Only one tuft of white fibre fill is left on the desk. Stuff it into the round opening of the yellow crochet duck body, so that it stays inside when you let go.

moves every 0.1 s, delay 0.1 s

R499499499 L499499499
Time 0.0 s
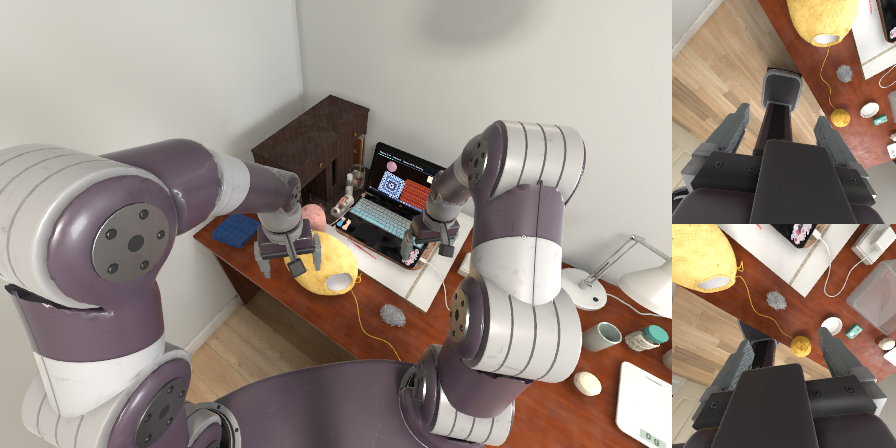C551 R556663356500600500599500517094e548553311 L477640331500600500599500517094e458538280

R500507497502498499500
R500520496505494498500
R501534494509491497500
R502544492512488495500
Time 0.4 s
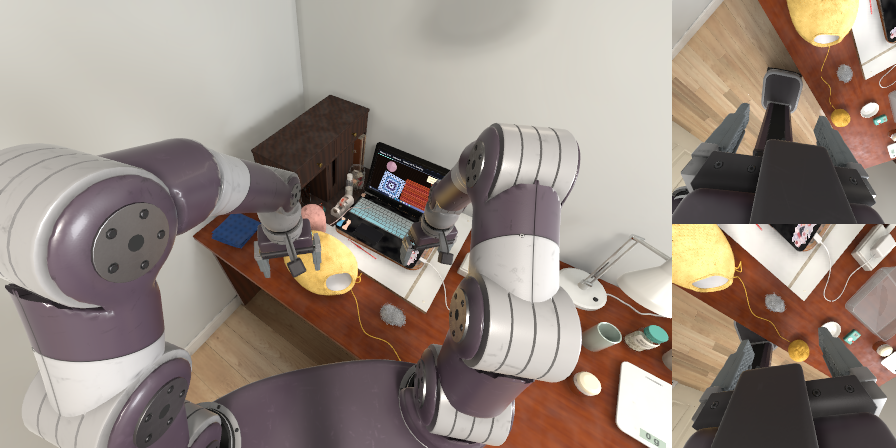C551 R556672355502600507597496524094e549556313 L477640332500600500599500517094e458538280

R502544492512488495500
R500539493510489496500
R500535494510490497500
R500539492511490498500
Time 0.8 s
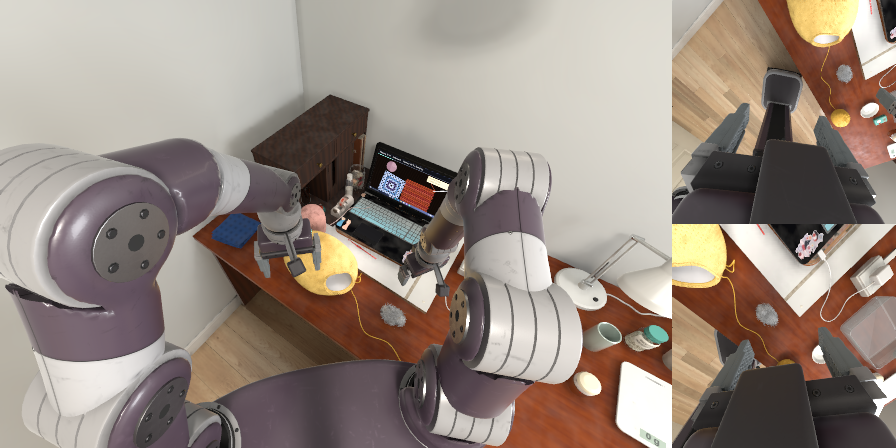C552 R557689353505597522591486538094e549568313 L477640331500600500599500517094e458538280

R499546490512488500500
R498551490512487503500e513548498
R498552490511488507500e525546519 Le500501499
R498550491510489511500e535547525 Le500499500
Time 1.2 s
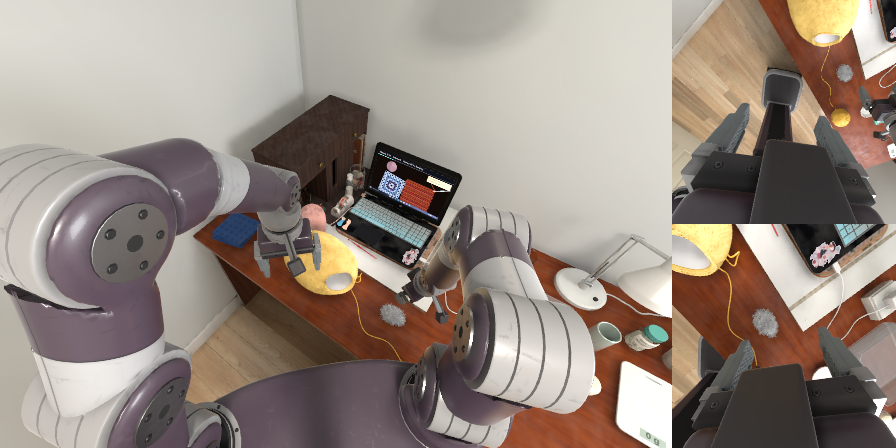C551 R557710350496593537584483551094e555588313 L477639332500600500599500517094e458538280

R497545492509490514500e540550518 Le500498501
R496542490508491515500 L500500499
R496539490507491515500
R496533490506492514500
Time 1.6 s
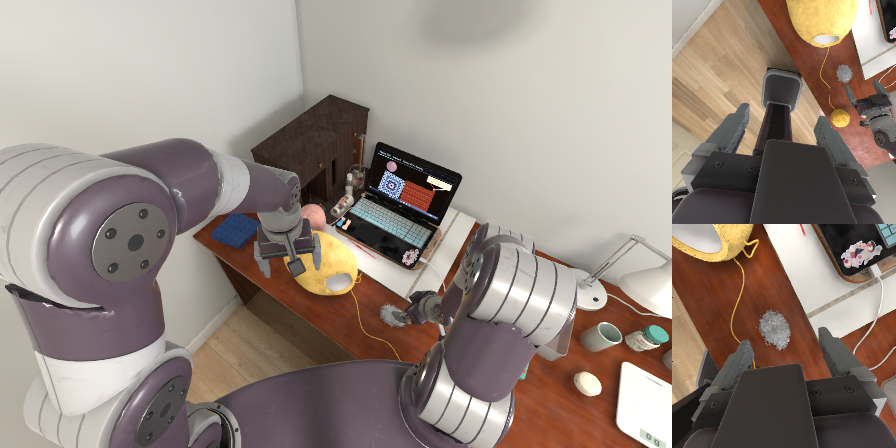C551 R554731345468583545578496563094e570610317 L477640331500600500599500517094e458538280

R497527492505494511500
R498517494503497507500
R499506497
hold
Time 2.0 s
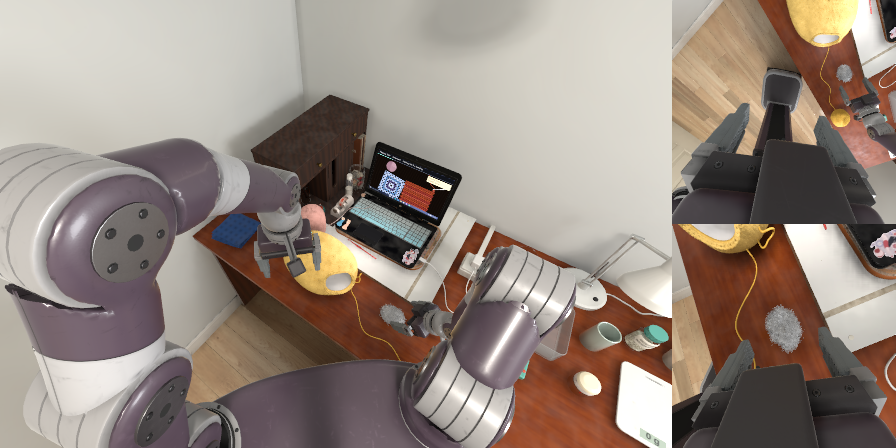C551 R554737344459579546575500566094e577622315 L477640332500600500599500517094e457538280

hold
hold
hold
hold
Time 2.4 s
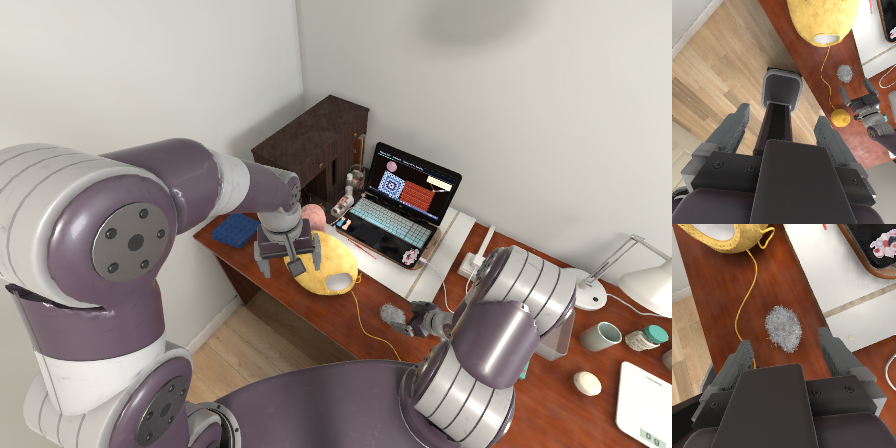C551 R554737344459579546576500566094e578621316 L477640332500600500599500517094e458538280

R499498498
hold
hold
hold
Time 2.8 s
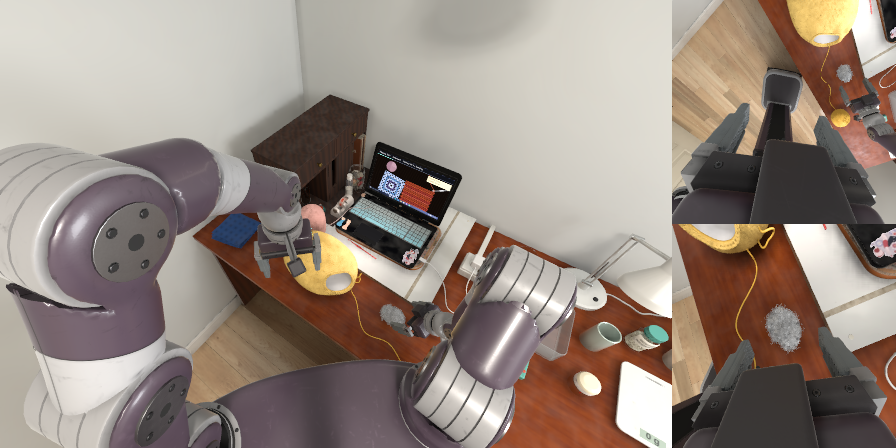C551 R554736344459579546576500566094e577621315 L477640332500600500599500517094e458538280

hold
R497510502
R494522505
R492528506
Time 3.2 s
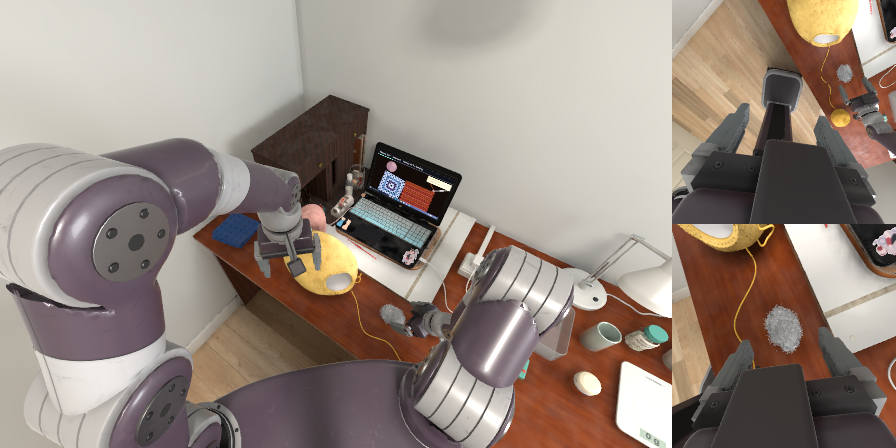C551 R553741345459579546575500566094e576626317 L477640332500600500599500517094e458538280

R492529506
R492527505
R494521504
R496511502
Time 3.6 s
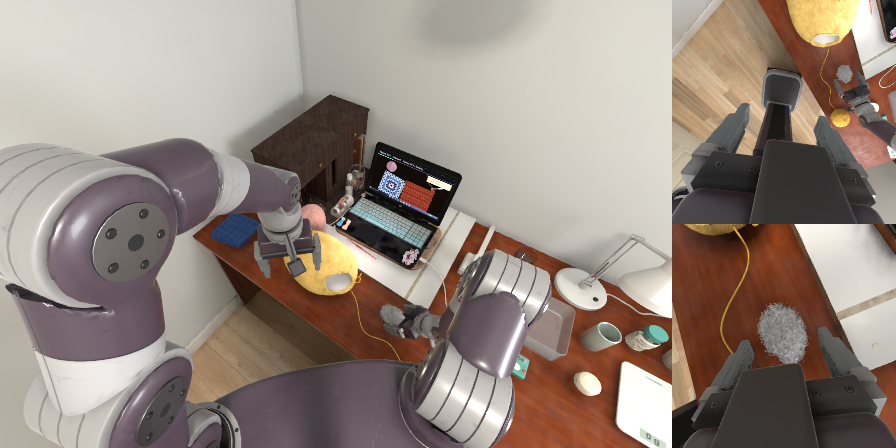C551 R550752347459579546575501566094e573637317 L477640332500600500599500517094e458538280

hold
hold
R500499498500500499460
R500500499500500500460
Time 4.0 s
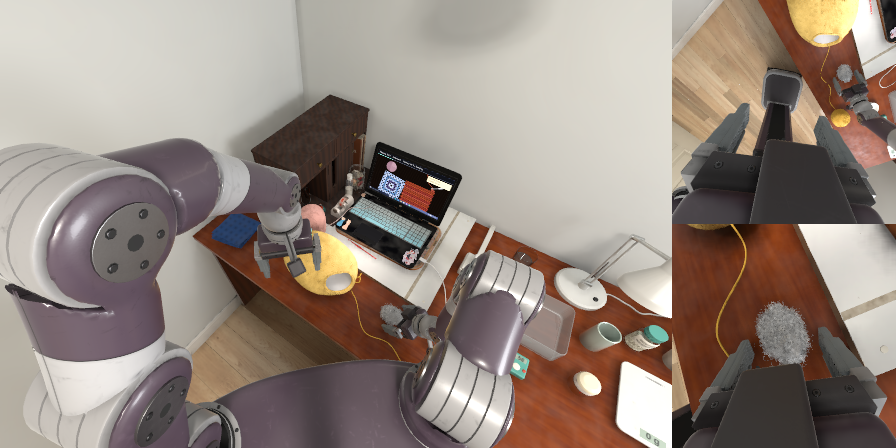C551 R550753348460579546575500566077e572638318 L477640332500600500599500517094e458538280

R499499499500500500460
R499499499500500500460
hold
hold
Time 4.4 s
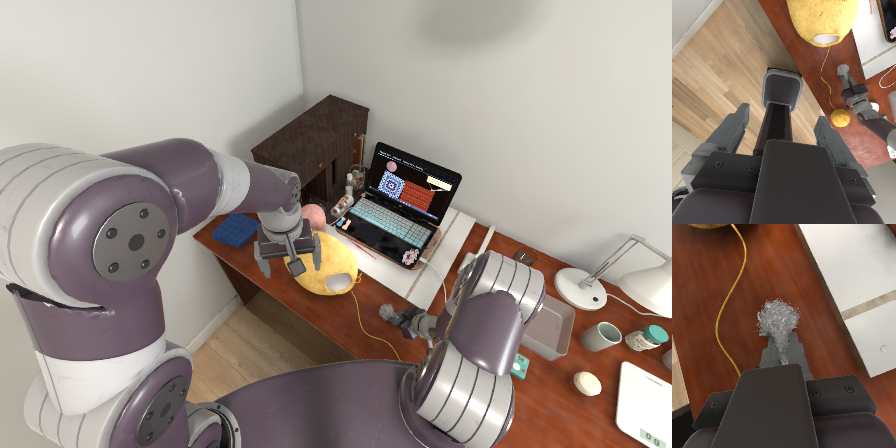C551 R550754348459579546576500566015e572639318 L477640332500600500599500517094e458538280

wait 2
R500485498
R500469496501500500500
R493458497502503502500
R482456498503506504500
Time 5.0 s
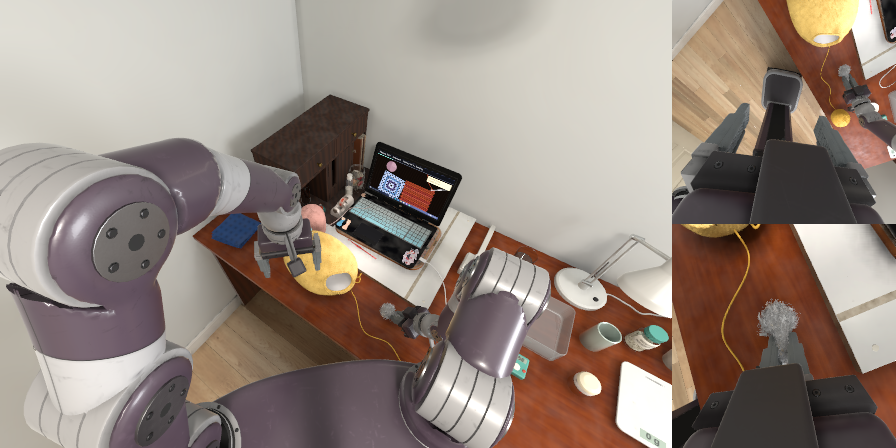C551 R549746347460578547576500565015e572628318 L477640332500600500599500517094e458538280

R467464502504509507500
R456474505506512509500
R450481506507514510500
R449484506507514510500
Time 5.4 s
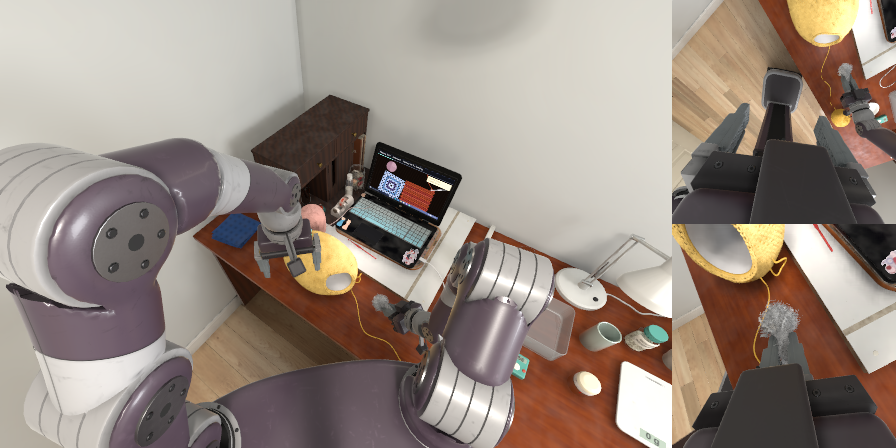C551 R536732348460572558585504553015e559622321 L477640332500600500599500517094e458538280

R450485505507514510500
R453486505507514509500
R461488504506512508500
R470491502505509506500
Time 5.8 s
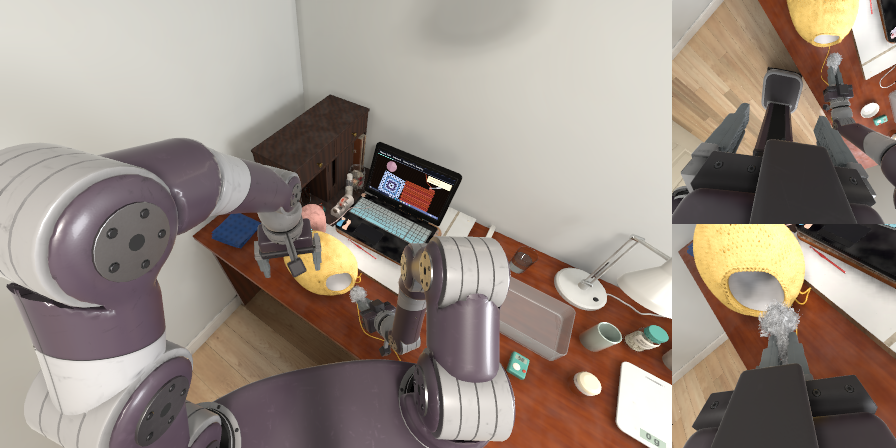C551 R515726351466560572593512534015e534623320 L477640332500600500599500517094e458538280

R483494501
hold
hold
hold
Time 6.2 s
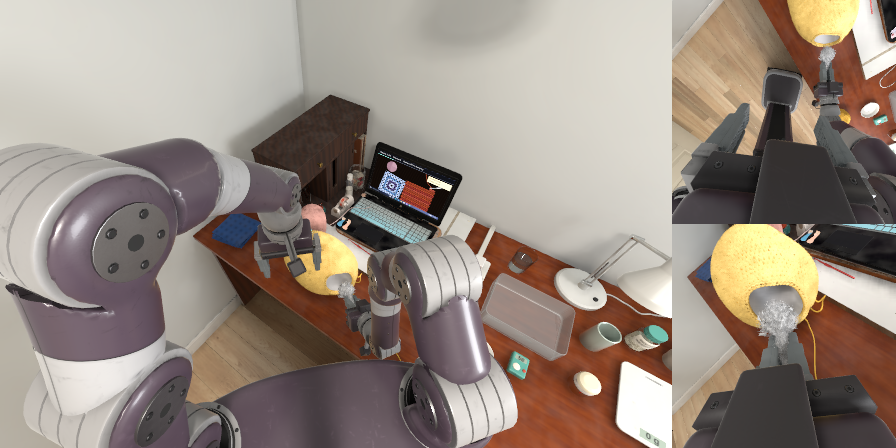C551 R511725352467558575594514531015e527623319 L477640332500600500599500517094e458538280

R494503510
R488507520
R485509525
R486508525
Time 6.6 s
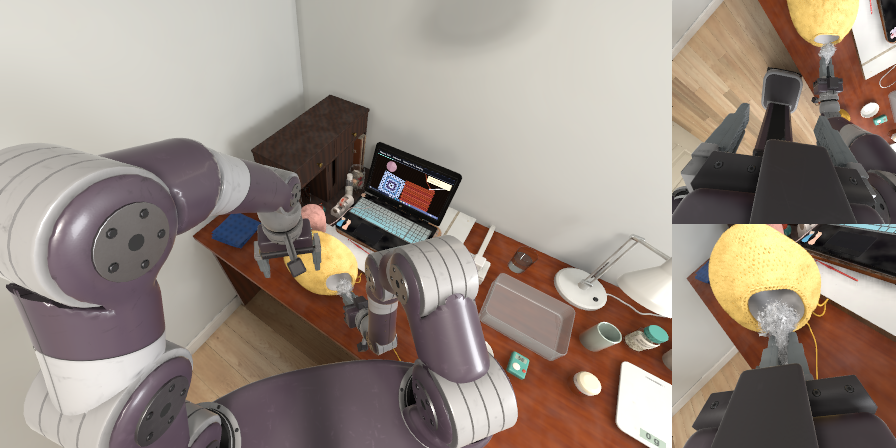C551 R507727357467557575594514531015e525626320 L477640332500600500599500517094e458538280

R488506525
R490505523
R491506521
R491507519
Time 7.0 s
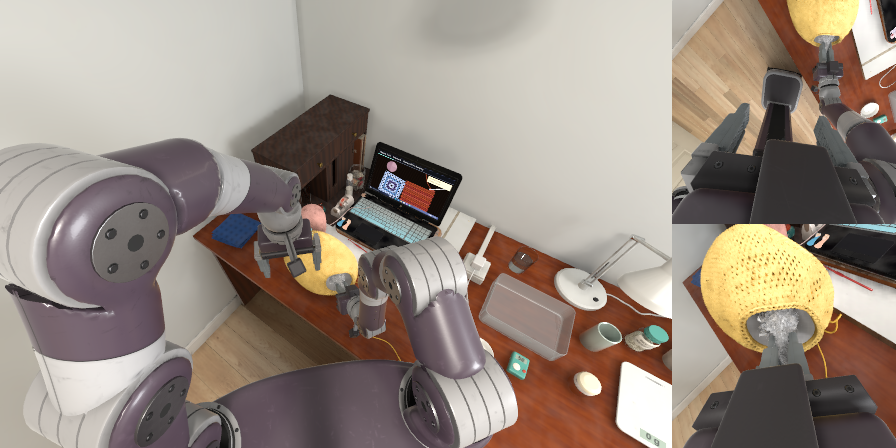C551 R502730368467557575594514531015e523628322 L477640332500600500599500517094e458538280

R492508518
R493508517
R493508517
R494507515
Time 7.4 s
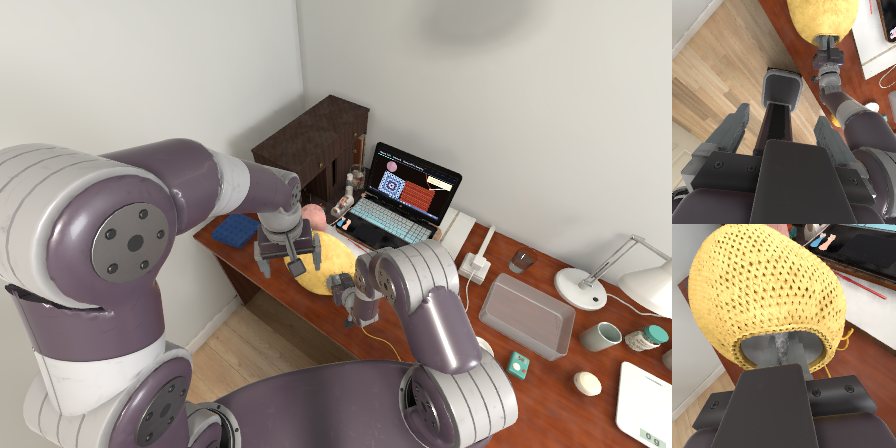C551 R499734376467557575594514531015e522633324 L477640331500600500599500517094e458538280

R497503508
R499500502
hold
hold
